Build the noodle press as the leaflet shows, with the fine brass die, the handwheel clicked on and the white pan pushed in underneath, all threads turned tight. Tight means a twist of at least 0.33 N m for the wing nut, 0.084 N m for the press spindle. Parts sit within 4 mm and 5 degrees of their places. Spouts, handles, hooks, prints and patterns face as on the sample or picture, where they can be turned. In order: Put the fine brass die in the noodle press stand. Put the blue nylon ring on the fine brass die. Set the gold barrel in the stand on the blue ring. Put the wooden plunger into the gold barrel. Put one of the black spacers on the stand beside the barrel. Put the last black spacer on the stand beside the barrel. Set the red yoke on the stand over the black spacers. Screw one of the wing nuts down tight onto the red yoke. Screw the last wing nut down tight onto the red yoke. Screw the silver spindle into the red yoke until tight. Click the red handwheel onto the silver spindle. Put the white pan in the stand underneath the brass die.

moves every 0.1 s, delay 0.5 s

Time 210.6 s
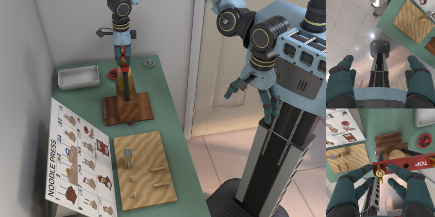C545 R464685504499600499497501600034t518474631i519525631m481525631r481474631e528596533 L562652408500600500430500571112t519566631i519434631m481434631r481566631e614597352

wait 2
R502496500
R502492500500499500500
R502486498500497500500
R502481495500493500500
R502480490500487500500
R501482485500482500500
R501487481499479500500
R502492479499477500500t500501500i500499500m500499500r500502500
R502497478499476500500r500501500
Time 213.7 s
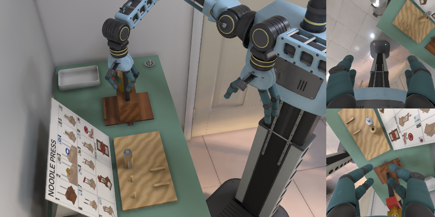C545 R466691471503600500402503518032t518476631i519525631m481524631r481476631e510619530 L562652408500600500430500571112t519566631i519434631m481434631r481566631e614597352

hold
hold
hold
R502504494500492500500
R503509488500484500500t500501500m500499500r500501500
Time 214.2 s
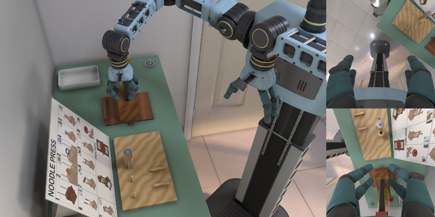C545 R466696466503600500400503494032t518476631i519524631m481524631r481476631e507625528 L562652408500600500430500571112t519566631i519434631m481434631r481566631e614597352

R504514483500477500500i500499500
R504514481500476500500
R504515481500476500500
R504515482500476500500
R504515482499476500500
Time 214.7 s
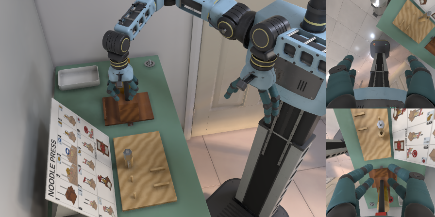C545 R466696465503600500400503492032t518476631i519524631m481524631r481476631e507624527 L562652408500600500430500571112t519566631i519434631m481434631r481566631e614597352

R503515482499476500500
R503514482499476500500
R504515483500476500500t500501500m500499500r500501500
R504515482500476500500t501500500i500499500
R504515482500476500500
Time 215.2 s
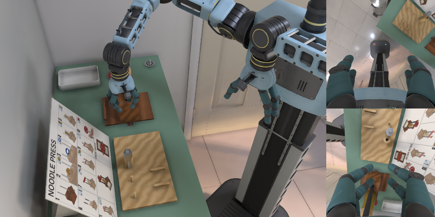C545 R467703457503600502410504456030t518477631i519523631m481523631r481477631e501617515 L562652408500600500430500571112t519566631i519434631m481434631r481566631e614597352

R504515482500476500500
R503515483500476500500t500501500r500501500
R503515483500476500500r500500501
R503515482500476500500r500500501e495501471
R504515482500476500500r500499500e496500471
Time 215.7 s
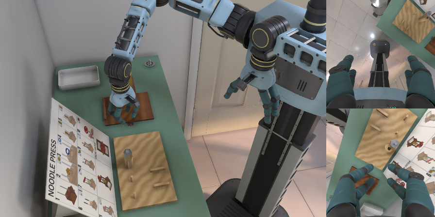C545 R468709450502600503428504431029t518478631i519523631m481523631r481478631e498616507 L562652408500600500430500571112t519566631i519434631m481434631r481566631e614597352

R504515482499476500500i500499500r500500499e497501473
R504515482499476500500e497506477
R503515483500476500500r500501500
R503514483500477500500e499505473
R503513484500478500500t500501500e502498468
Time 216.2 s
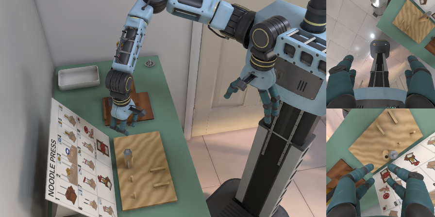C545 R468717442502600504460505408028t519478631i519522631m481522631r481478632e495617494 L562652408500600500430500571112t519566631i519434631m481434631r481566631e614597352

R503511487500483501500t499500500m500499500e503496469
R503507491500488501500e504494476
R502503495500493501500e502498486
Re501499493
Rt501500500
